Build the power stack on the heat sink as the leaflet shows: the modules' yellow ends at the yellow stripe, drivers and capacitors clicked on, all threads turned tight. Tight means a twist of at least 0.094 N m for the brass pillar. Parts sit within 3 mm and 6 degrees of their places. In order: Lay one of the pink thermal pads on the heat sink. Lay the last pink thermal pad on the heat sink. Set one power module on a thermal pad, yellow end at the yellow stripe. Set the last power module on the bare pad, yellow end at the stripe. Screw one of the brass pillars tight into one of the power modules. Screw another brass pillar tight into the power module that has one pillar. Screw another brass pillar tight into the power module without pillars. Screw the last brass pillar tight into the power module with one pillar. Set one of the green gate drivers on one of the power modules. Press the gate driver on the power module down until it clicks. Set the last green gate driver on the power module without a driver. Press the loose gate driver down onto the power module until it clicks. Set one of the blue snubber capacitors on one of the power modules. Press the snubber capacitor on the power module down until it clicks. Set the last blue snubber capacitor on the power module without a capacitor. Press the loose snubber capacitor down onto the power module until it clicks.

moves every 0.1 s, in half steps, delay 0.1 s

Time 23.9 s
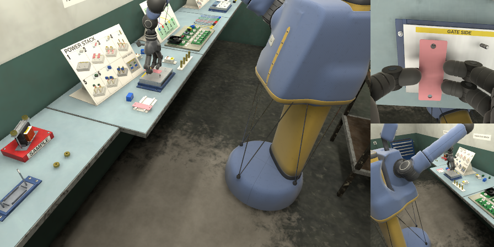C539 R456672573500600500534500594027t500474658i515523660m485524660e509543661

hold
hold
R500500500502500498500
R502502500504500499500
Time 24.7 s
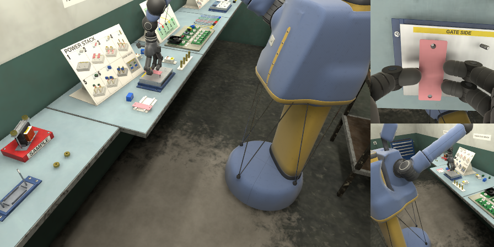C539 R456674574500600502534498594027t500474658i515523660m485524660e508544659

R502508498
R502508498
R502508498
R502508498
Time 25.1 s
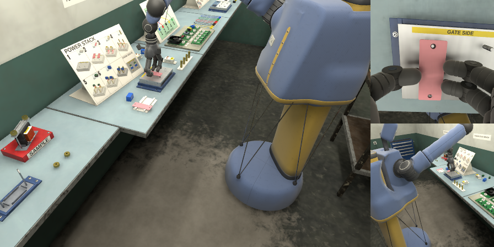C539 R456676574500600502534498594027t500474658i515523660m485524660e507545658

R502508498
R502508498
R502508498
R502508498
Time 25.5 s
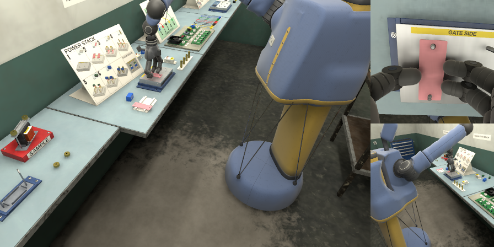C539 R456679574500600502534498594027t500474658i515523660m485524660e506547658

R502508498
R502508498
R502506498
hold
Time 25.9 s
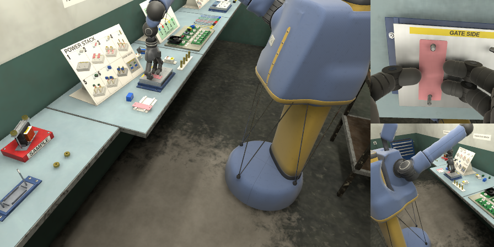C539 R456681574500600502534498594027t500474658i515524660m485524660e506548658

hold
R502500498t500501499i500499499m500499500
R502498498t500501500i500499500m500499500
R502496498t500498500i500502500m500502500
Rt500497500i500503500m500503500
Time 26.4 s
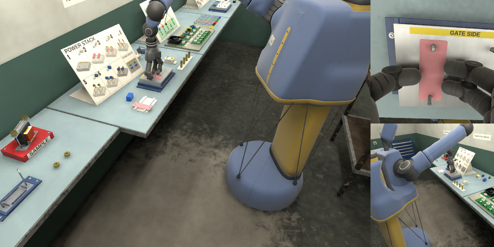C539 R456681574500600502534498594028t500474658i515524660m485524660e506548658

R502492498t500495500i500505500m500505500
R502488498
R503472494500500502500i500503500m500503500
R502458486499500506500
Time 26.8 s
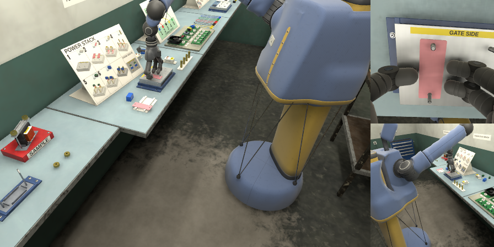C539 R456679574500600502534498594037t500469658i515528660m485528660e506548658

R499448455493500517500t500500501
R494452422487500528500e509478491
R490466397487500528500
R488482383488500522500
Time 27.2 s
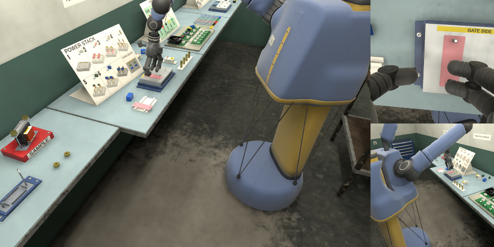C539 R455670562486599496533508594038t500469659i515529660m485529660e508543658

R485498378490500513500
R483506376493500505500e472520410
R483514378497500495500e471524390
R485518378502500488500e469536376
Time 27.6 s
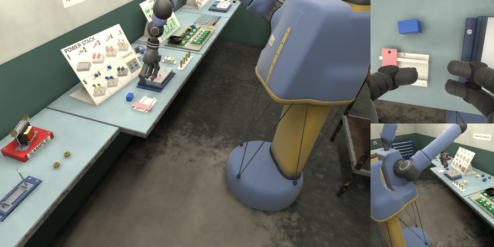C539 R451670541479597491533515593038t500469659i515529660m485529660e504544643

R483530388510500477500e460576368
R483536400515500472500e459604362
R491544430512500476500e474584384
R498540463506500487500e491542430
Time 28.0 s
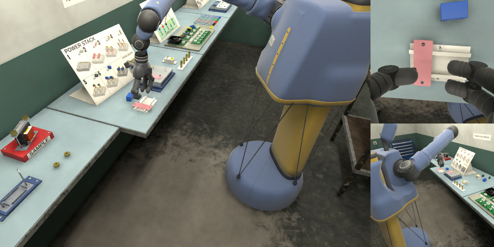C539 R447677515497600498535503594038t500469659i515529660m485529660e497557615

R504520490e496516471
R504504499
hold
hold
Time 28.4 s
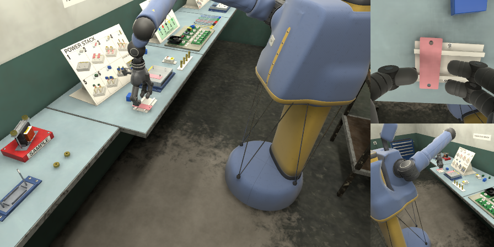C539 R447681513500600500535500594038t500469659i515529660m485529660e496562606

hold
hold
R502508498
R503520496502498500500
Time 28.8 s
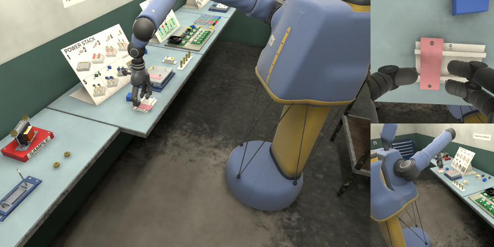C539 R447682513500600500534500594038t500469659i515529660m485529660e496562606

R503528496
R501526496
R500522498
R502518500
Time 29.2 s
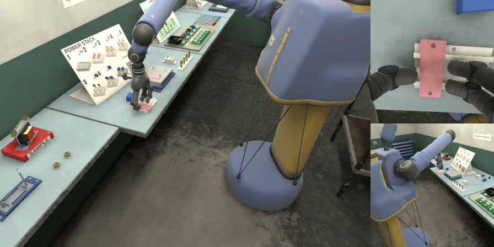C539 R447688512500600500534499594038t500469659i515529660m485529660e495565605

R504510501
hold
hold
Rt500506500i500496501m500495500
hold
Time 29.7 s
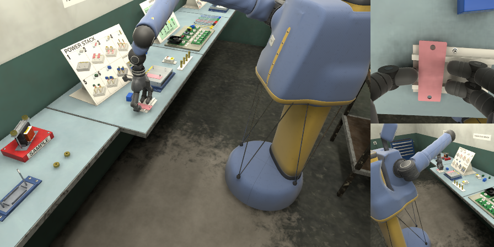C539 R447689512500600501534499594037t500469659i515529659m485529660e494566605

Ri500496501m500495500
Rt500503500i500496501m500495500
Rt500498500i500501501m500499500
Rt500500498i500499500m500498499
Rt500501498
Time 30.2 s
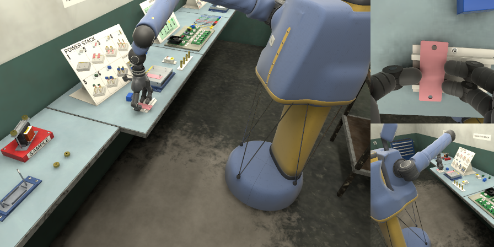C539 R447689513500600501534499594029t500474659i515525659m485524660e494566605

Rt500503499i500498500m500497499
R504490499
R504472503497500504500i500498500
R507452521492500511500e508460554
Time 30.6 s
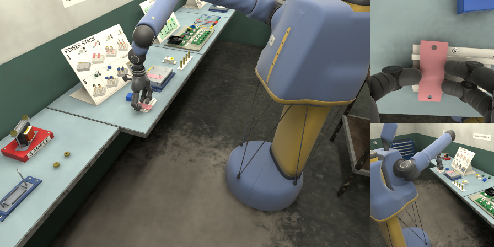C539 R447688512500600500534500594028t500474658i515524659m485524660e495566605

R514438553486500524500i500497499e513442609
R522436576483500534500e517444648
R526442593480500537500e523458662
R525448599483500534500
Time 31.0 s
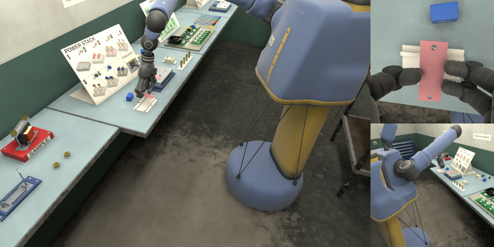C539 R450677524481598491532515593027t500474659i515524659m485523660e497555625

R524456605492500523500
R523460609500502510500
R523464611504502503500e538476603
R524468615506500499500e541478598
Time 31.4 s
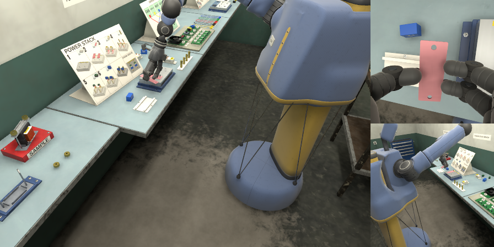C539 R454668547467593486530525592027t500474659i515524659m485523660e505548654

R524472617509500495500e542484592
R522480617510502489500e542492583
R520492617514502476500e532496566
R517504612516500462500e519502544
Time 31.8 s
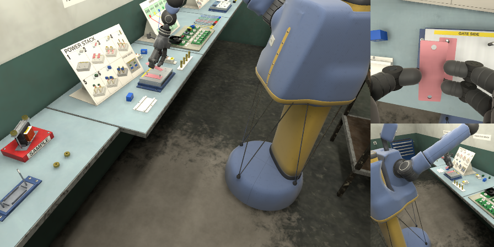C539 R459663572470595490531519593027t500474659i515524659m485523660e514544675

R515526599515500456500e503516523
R512546579512500459500
R507550548508500475500
R503542521504500486500
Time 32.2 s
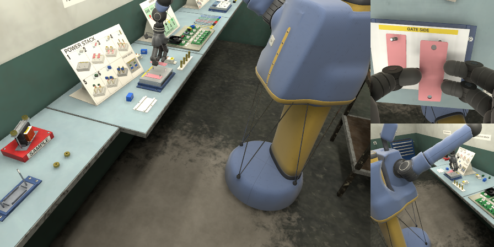C539 R462670591497600498533502594027t500474659i515524659m485523660e517547682

R504520503
hold
hold
hold
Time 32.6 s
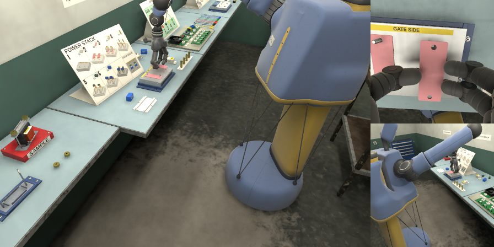C539 R463675593500600499534500594027t500474659i515524659m485523660e515550681

hold
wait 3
R501498496
R501502496502500502500
R501506496502498502500
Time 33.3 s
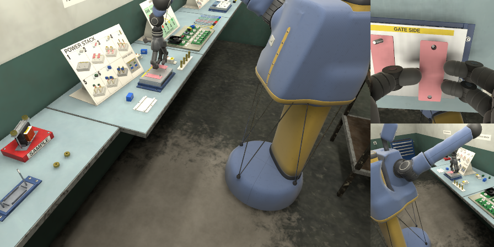C539 R462675592500600499534500594027t500474659i515524659m485523660e514550681

R503508496
R502508498
R502498498
R502496498
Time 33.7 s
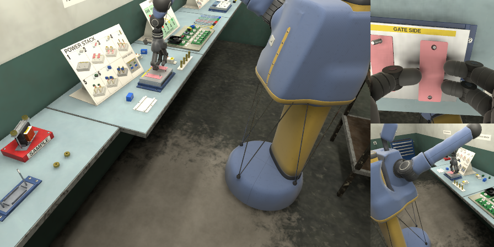C539 R462677592500600500533500594027t500474658i515524659m485523660e514551680

hold
hold
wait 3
R502494498
R502490498
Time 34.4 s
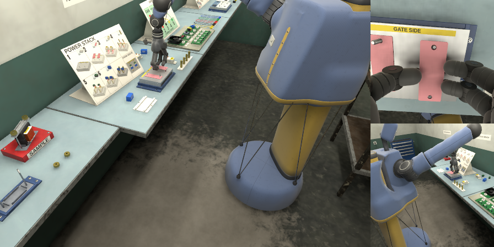C539 R462676592500600500533500594027t500474658i515524659m485523660e514551680

hold
R502496498
R502504498
R502506498
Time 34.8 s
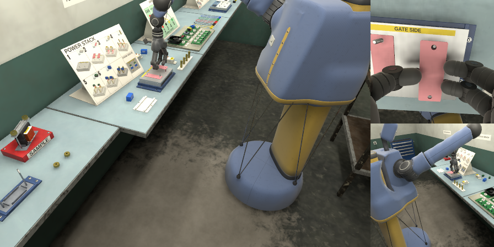C539 R462675592500600500533500594027t500474658i515524659m485523660e514550680

R502508498
R502508498
R502508498
R502506498
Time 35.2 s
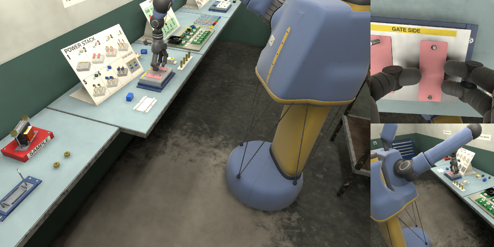C539 R462678592500600500533500594027t500474658i515524659m485523660e513552680

R502508498
R502508498
R502508498
R502506498
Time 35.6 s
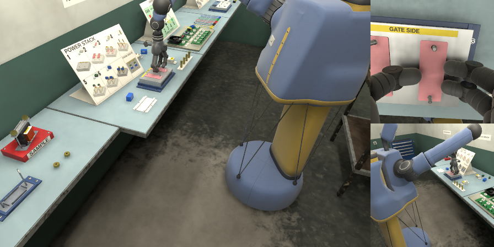C539 R462680592500600500533500594027t500474658i515524659m485523660e513553680

R502504498
hold
R502500498
hold
Rm500498500
Rt500501499i500499499m500499500
R502498498t500499500i500501500m500501500
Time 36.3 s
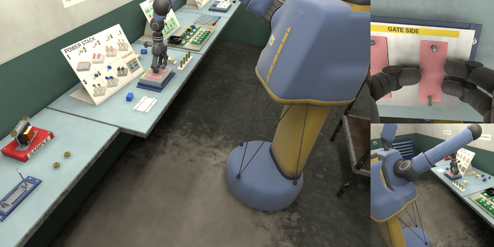C539 R462681592500600500533500594027t500474658i515524659m485523660e512554680

R502496498t500498500i500502500m500502500
Rt500497500i500503500m500504500
R502492498t500496500i500505500m500505500
R502490498t500493500i500507500m500508500
R502480498
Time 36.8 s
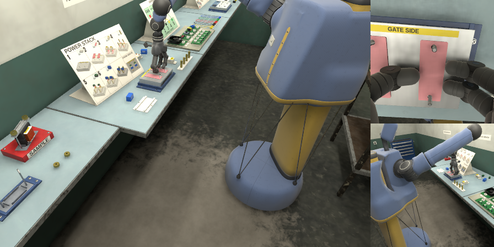C539 R462681592500600500533500594034t500471658i515527659m485527660e512553680

R502464498
R502438498498500510500
R504416499497500520500i500501500e538456528
R506416499496500524500
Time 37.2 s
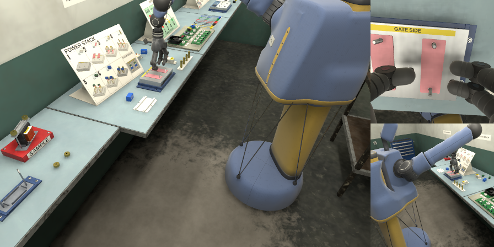C539 R462674592497600500533501594045t500465658i515532659m485533660e515550682

R506434499497500520500
R502462498498500512500
R500484498
hold
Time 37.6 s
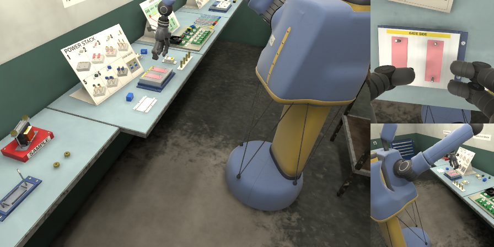C539 R463661592484599497532508594046t500465658i515533659m485533660e522543688

hold
hold
hold
hold
R502496498
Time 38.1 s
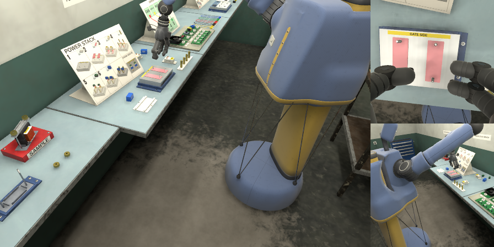C539 R463660592483599497532508594046t500465658i515533659m485533660e522543688

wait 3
Rt500497504i500503504m500503504
Rt500489511i500517513m500517513
Rt500464520i500537519m500537519
Rt500454515i500546514m500546514
Rt500459505i500537504m500537504
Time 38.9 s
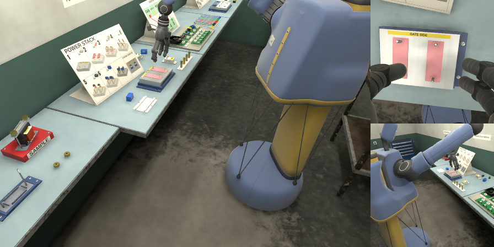C539 R463660592483599497532508594099t500440676i515561677m485561678e522543688

Rt500477498
Ri500508499m500508499
hold
Rt500500499i500499500m500499500
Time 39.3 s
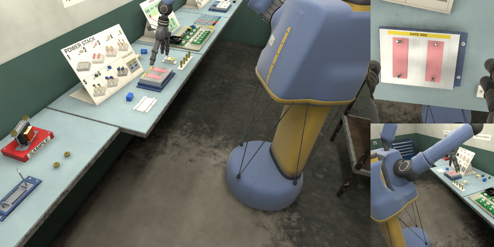C539 R463660592483599497532508594152t500409677i515590678m485590678e522543688

R507500509502500502500t500509500i500489500m500490500
R512504526501500504500t500512500i500488500m500489500
R518510553503500507500t500512500i500489499m500490499
R524512579505498509500t500509499i500489499m500490499e538514565
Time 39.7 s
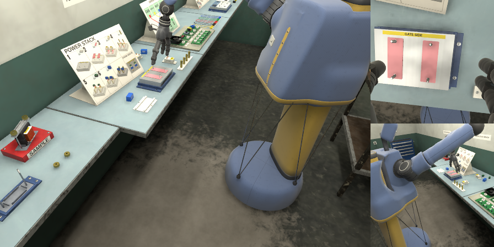C539 R464661596481598498532508594138t500419677i515579678m485580679e524543690

R531514596508498511500t500506500i500489500m500489500e549514575
R534516605509498509500t500505500i500488500m500489500e554520581
R534518609509498507500t500506500i500487500m500488500e556528584
R532520608509498507500t500507500i500488500m500489500e556532580
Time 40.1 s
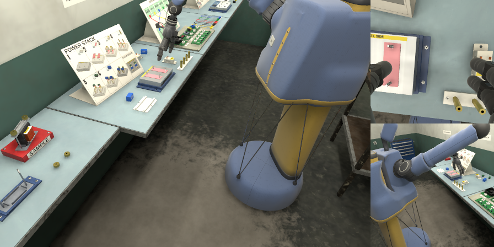C539 R470664617475597502530506595116t500427677i515565678m485566678e533546705

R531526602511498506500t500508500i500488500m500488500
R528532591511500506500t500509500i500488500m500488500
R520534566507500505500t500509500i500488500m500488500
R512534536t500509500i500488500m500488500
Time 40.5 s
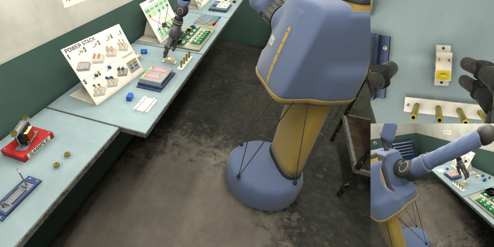C539 R475671638470595508529501596091t500438677i515550678m485552678e545553721

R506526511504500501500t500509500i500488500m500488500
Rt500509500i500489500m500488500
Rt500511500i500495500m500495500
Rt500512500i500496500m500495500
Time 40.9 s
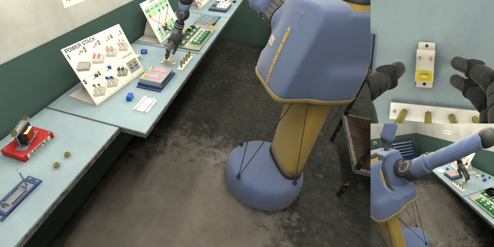C539 R476676641470595509529500596066t500449677i515536678m485538678e546557724

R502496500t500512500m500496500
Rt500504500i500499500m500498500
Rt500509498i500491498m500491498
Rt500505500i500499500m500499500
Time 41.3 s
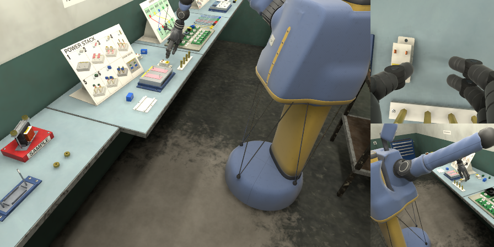C539 R476675641470595509529500596051t500460677i515534678m485534678e546557724

Rt500510498i500494499m500493499
R499492492t500501501i500503501m500503501e500496498
R495482483500502502500i500503501e496488489
R483482467500504502500e476482470
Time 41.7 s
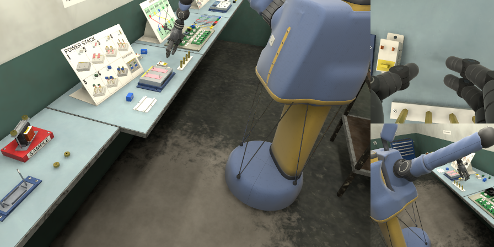C539 R476675640469595509529500596041t500467676i515530678m485531678e546556723

R472492447500508500500t500499500
R469504440500508500500
R477512454
R490512474500502502500
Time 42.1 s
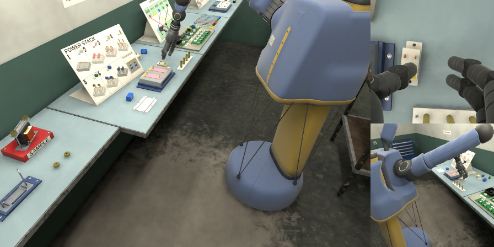C539 R470674630470595511533500594045t500466677i515533678m485533678e537552713

R498504489500502502500
hold
R502496498
hold
R499494494496500497500
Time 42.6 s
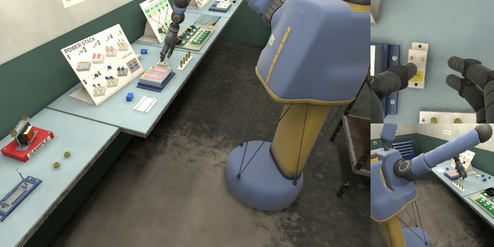C539 R469676629469594511534500594045t500466677i515533678m485533678e534552710

R492486485489502494500
R488482476483504491500
R484482473479504491500
R487492478483504491500
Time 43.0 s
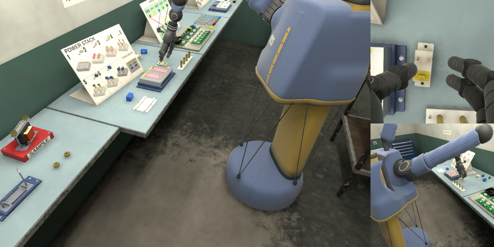C539 R467674626473596505536505593045t500466677i515533678m485533678e535553712

R494504487490502496500
R501510494496500499500
Re503504505
hold
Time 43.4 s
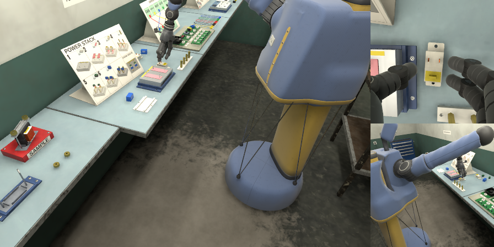C539 R465675623476597498538511592045t500466677i515533678m485533678e535556714

hold
hold
R500512498e493532509
R500528498e488552514
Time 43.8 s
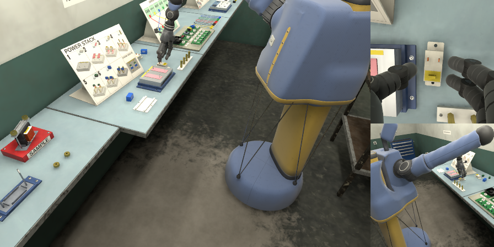C539 R465675623476597498538511592045t500466677i515533678m485533678e536555714

R502536498e486548510
R502530498
R503524496
R502522498
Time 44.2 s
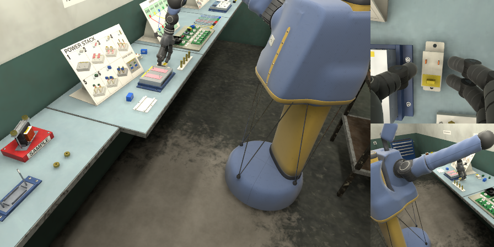C539 R465681623477597498538511592045t500466677i515533678m485533678e533563715

R502512498
hold
hold
hold
